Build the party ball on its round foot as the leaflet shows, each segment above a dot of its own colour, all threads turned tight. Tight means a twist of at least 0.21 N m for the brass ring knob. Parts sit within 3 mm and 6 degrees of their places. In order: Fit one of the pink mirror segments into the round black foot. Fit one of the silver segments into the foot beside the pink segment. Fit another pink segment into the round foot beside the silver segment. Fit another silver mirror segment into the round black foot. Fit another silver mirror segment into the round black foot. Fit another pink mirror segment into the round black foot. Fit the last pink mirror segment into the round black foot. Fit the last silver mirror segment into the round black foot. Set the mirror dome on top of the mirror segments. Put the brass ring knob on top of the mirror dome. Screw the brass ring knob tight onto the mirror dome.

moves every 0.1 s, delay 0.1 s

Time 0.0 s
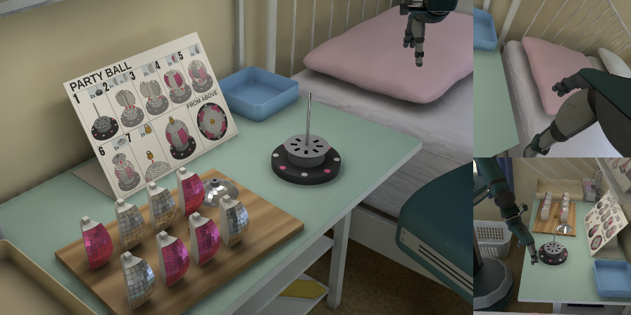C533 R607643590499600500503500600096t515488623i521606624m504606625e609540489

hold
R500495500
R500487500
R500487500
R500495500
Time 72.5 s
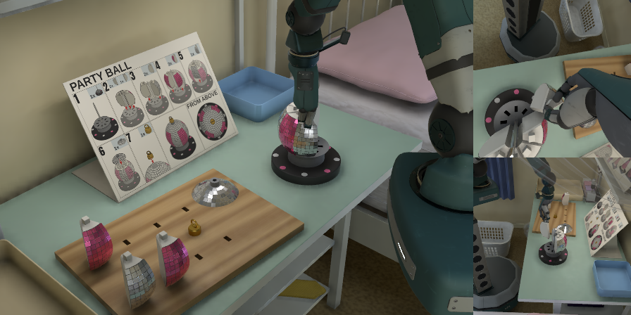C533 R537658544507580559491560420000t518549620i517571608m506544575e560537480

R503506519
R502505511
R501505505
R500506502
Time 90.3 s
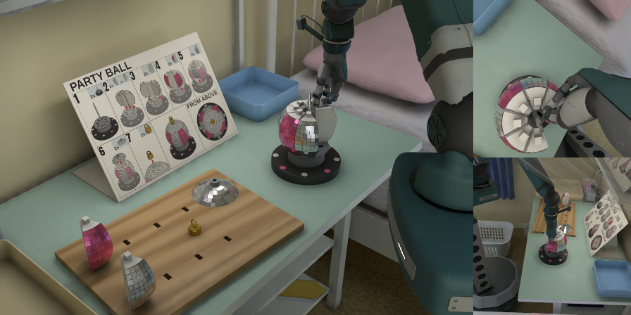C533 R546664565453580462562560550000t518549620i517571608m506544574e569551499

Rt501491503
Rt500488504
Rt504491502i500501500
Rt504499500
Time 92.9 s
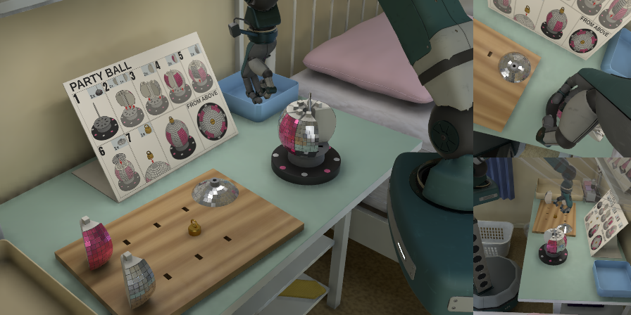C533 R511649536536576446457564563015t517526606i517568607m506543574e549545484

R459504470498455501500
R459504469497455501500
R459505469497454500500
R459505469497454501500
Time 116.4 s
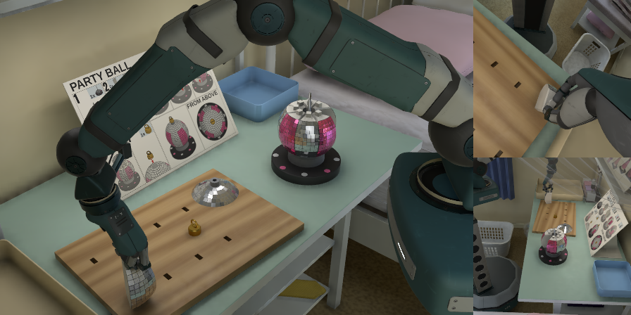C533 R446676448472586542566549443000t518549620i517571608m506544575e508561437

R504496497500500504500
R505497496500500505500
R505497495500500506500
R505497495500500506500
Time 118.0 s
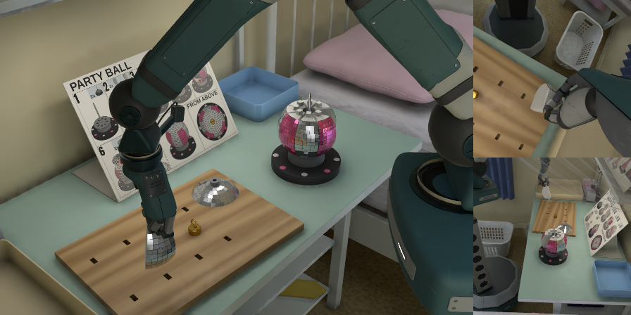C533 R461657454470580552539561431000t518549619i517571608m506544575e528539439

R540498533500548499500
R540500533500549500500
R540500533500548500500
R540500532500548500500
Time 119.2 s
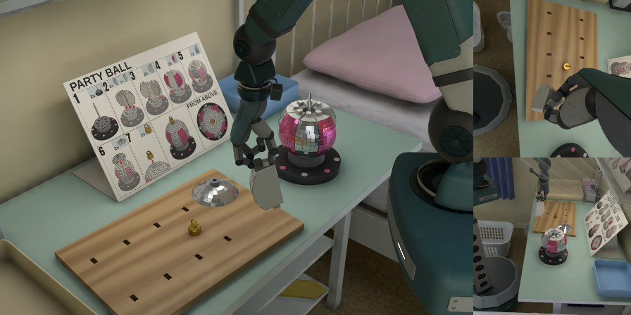C533 R517655493560580497420560504000t518549619i517571608m506544575e552529459

R539499531500548500500
R539500531500548500500
R538500530500548500500
R538500530500548500500
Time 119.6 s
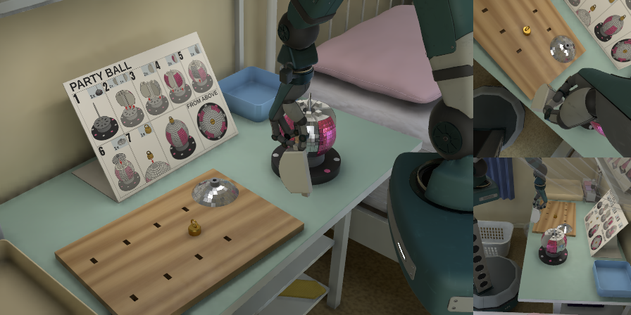C533 R533655504543580458443560555000t518549619i517571608m506544575e561529466

R538499531500548500500
R537499532501548500500
R537500532501547500500
R536500533500547500500
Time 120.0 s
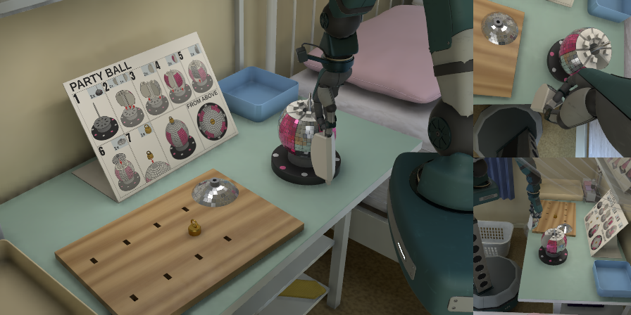C533 R548655517505580440494560579000t518549619i517571608m506544575e569529471

R535500534500548500500
R534500535501548500500
R532500536501548500500
R525501539500549500500
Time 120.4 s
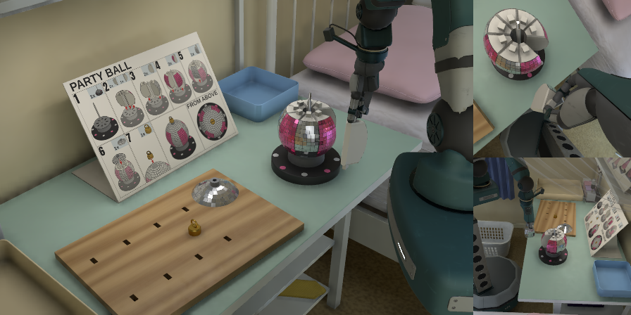C533 R562655531464580451547560564000t518549619i517571608m506544575e577531476

R516503540500550500500
R499504541501547500500
R484505538501543500500
R478505529500532500500
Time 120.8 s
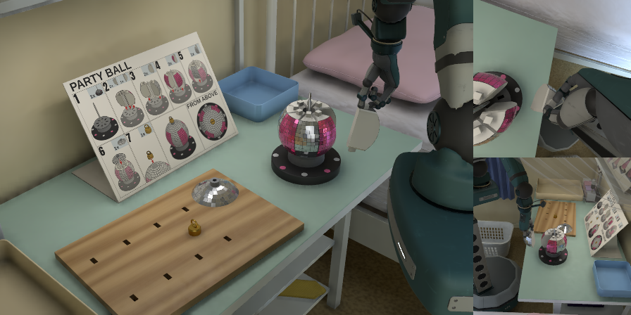C533 R568656549441580487578560517000t518549619i517571608m506544575e579536484

R481504518500520500500
R489502509501509500500
hold
hold
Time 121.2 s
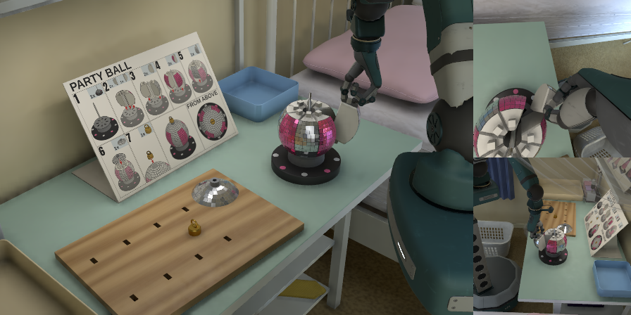C533 R560658559440580507579560491000t518549619i517571608m506544575e575540489

hold
R493502501502499500500
R486504502503499500500
R483506502503499500500
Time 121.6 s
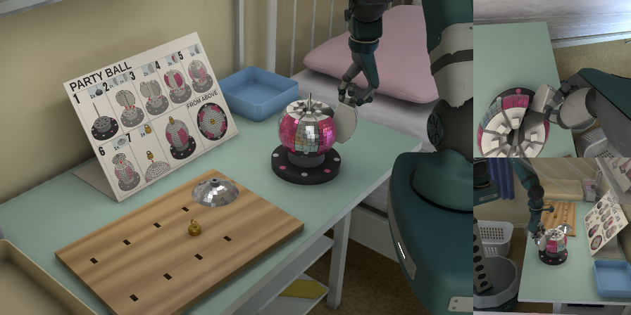C533 R558658559440580508579561493000t518549619i517571608m506544575e575540489

R485506502
R490505501501500500500
R495505501
R498506500
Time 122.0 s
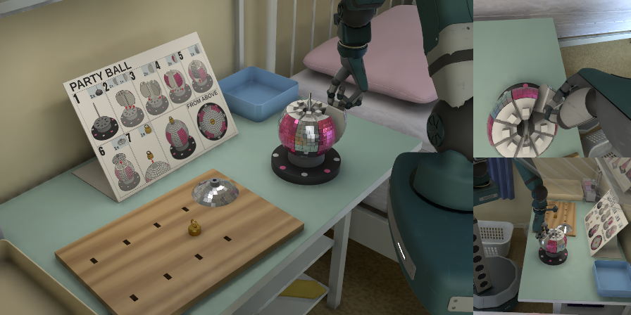C533 R553661560440579509579561494000t518549619i517571608m506544575e572541490

R500506500
hold
hold
hold
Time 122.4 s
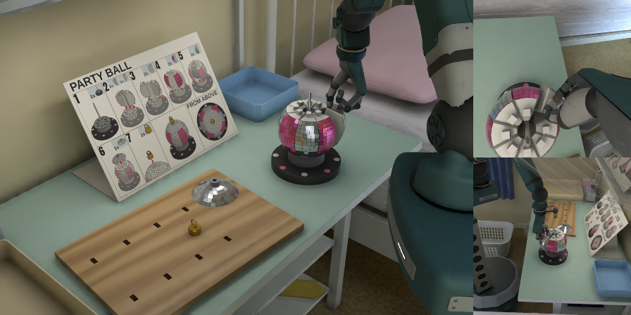C533 R553663560440579509579561494000t518549619i517571608m506544575e572542491

R496501500499500500500
R491502500498500500500
R489503501
R490502502498500500500
R490502502
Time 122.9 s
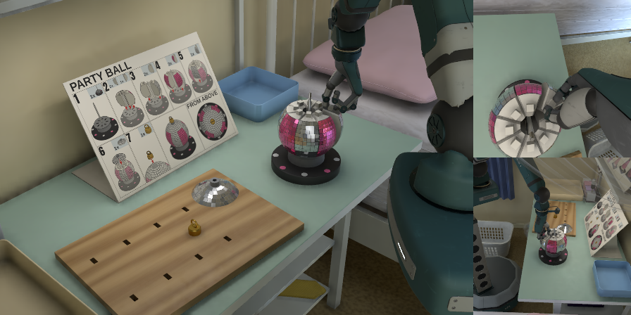C533 R550663560440579508579561493000t518549619i517571608m506544575e570543492

R490501501498500500500
R494501501t501507497
R498501500t502509496
hold
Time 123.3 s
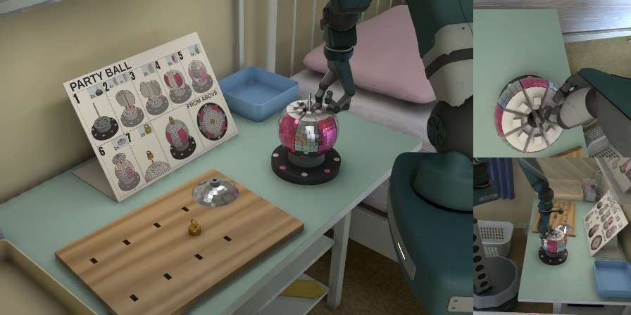C533 R546664561440580506579560492000t518549619i517571608m506544575e568545493

hold
Rt502501500i500499500
Rt501496502i500499500
Rt500492503
Rt500489504
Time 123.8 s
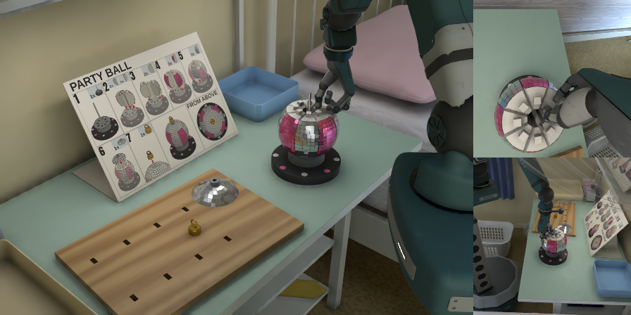C533 R546664561440580506579560492000t519548620i517571607m506544575e568545493

Rt504492503i500501500
Rt505499500
Rt504503499
hold
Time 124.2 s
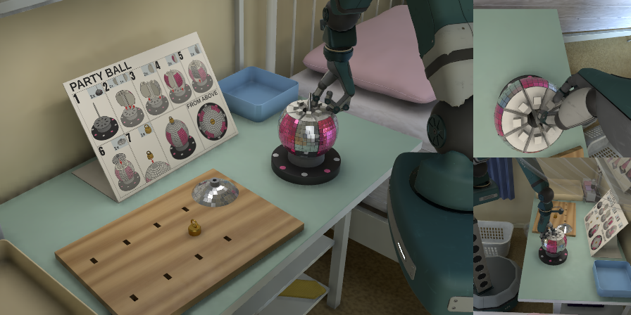C533 R546664561440580506579560492003t522539624i517571607m506544575e568545493

Rt500502499
hold
hold
R500492500t500501500
R500483500
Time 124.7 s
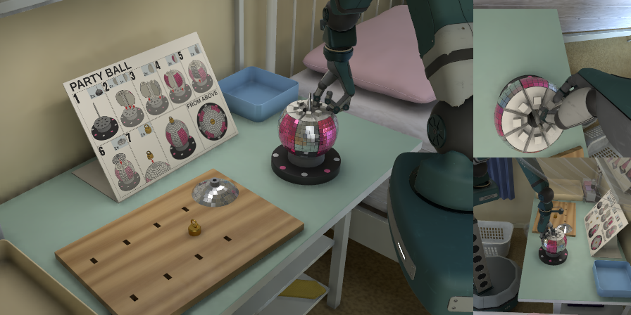C533 R546664561440580506579560492000t523543622i517571607m506544575e568545493

R500475500t497501500
R500472500t495501500
R500475500t495501500
R500481500t496502500
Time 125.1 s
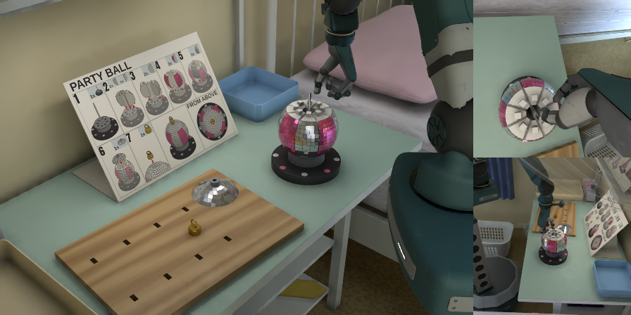C533 R546653561440580506579560492000t520544622i517571607m506544575e569541488

R500489501
hold
R500500500
hold
hold
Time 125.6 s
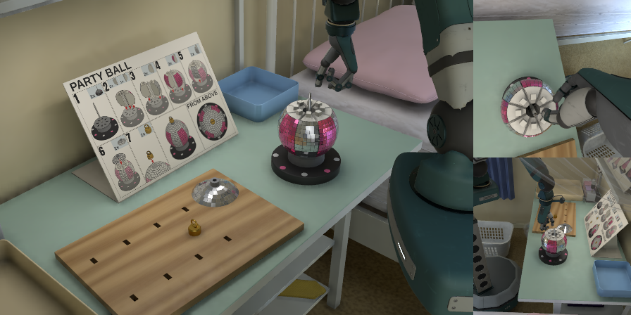C533 R546650561440580506579560492000t517546622i517571607m506544575e570539486

hold
Rt499498501i500501503m500500501
Rt499487504i500508511m499501512
Rt498467505i501521517m499511532
Rt498452501i505529513m499539546
Rt499455497i505523506m501559537
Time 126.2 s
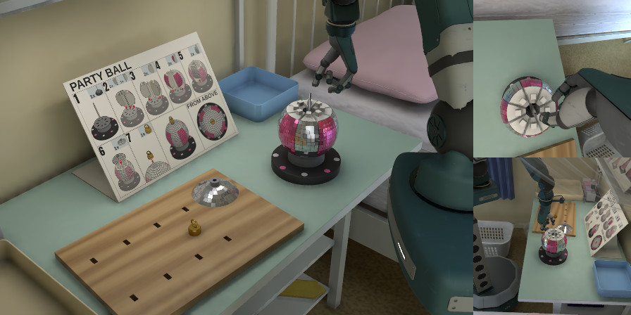C533 R546650561440580506579560492014t516533626i517581619m505544588e570539486

Ri503512500m501552518
Rt501486497i503504499m501529503
Ri503502500m501510500
hold
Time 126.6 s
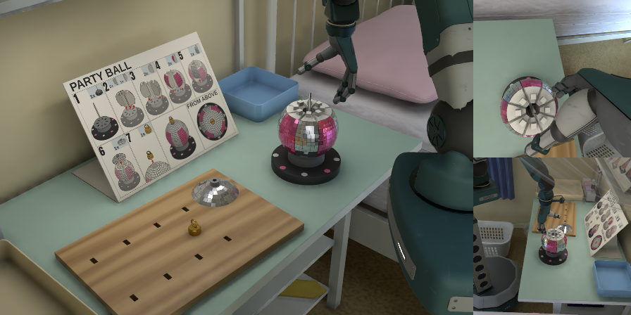C533 R546650561440580506579560492096t515490624i521604625m506603625e570539486

Ri501501500
R496500498501495500500t500511501i500484501m500489500
R489500495503487501500i500485501
R478500490507477501500t500514500i500487500m500489499
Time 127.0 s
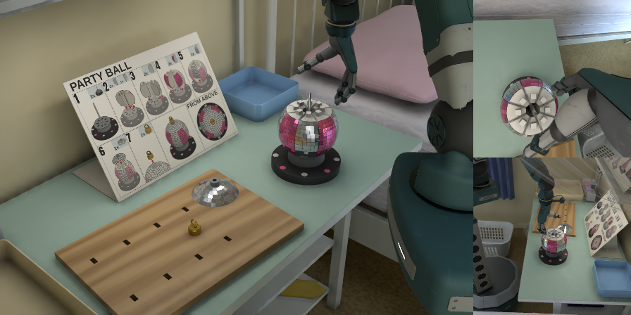C533 R546650561440580505580560494096t516490624i524602625m507604626e570539486

R468500485510465501500t500512500i500490500m500489500
R462500482512457500500t500513500i500488500m500488500
R458501480513454499500t500514500i500488500m500488500
R456506479514453498500t500511500i500496500m500488500
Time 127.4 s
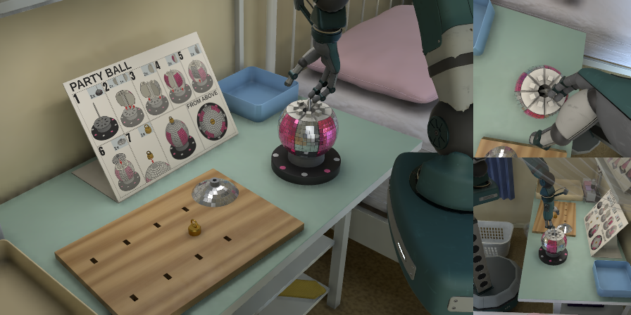C533 R533650554441580487571559539064t516507624i524584626m507588625e566536481

R455510479515453497500t500503500i500495500m500495500
R455515478516455496500t500502500m500495500
R455520478516456496500i500498500m500499500
R455525477517457495500t500510499i500496499m500494499
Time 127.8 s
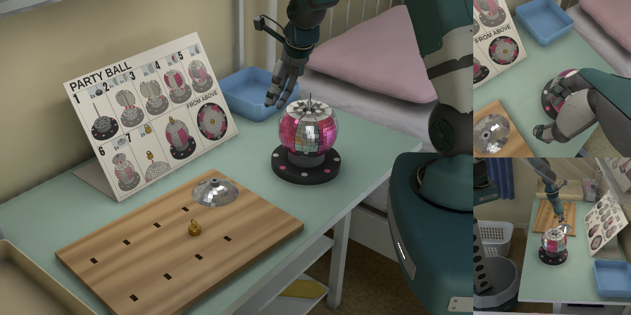C533 R516654545461587470529542586046t516516624i524576626m507578625e560535478

R456530477518458495500t500503500i500498500m500498500
R457532477518459495500t500511498i499494499m500494498
R457533476519460495500t500497500i500502500m500501500
R459534477519463495500i500502500
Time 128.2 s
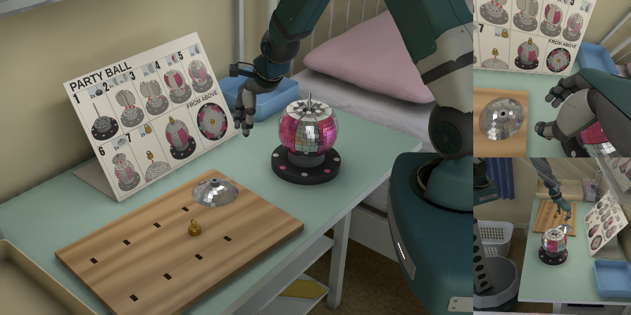C533 R499666537486596477472519594036t516522624i524573625m507574625e549541479

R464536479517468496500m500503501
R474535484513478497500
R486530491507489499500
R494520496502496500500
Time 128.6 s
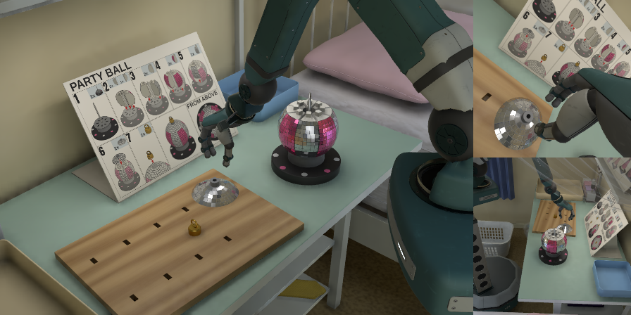C533 R486681530500600498433502574041t515519624i524575625m507575625e537550482

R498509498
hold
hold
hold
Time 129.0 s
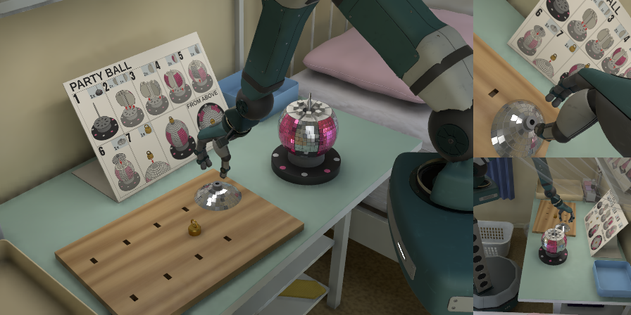C533 R484686529500600500430500572041t515519624i524575625m507575625e534554483

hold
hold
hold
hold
